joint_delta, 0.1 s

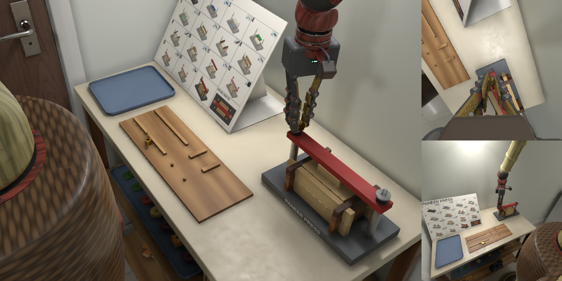R joints -7 27 37 84 1 31 -71, 608 74 162, 0 0 -100, 98 -21 0, 16. Torso joints 405. Camera 140 -510 732, 32 69 -66, 91 -42 0

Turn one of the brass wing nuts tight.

R501498501502498498797494
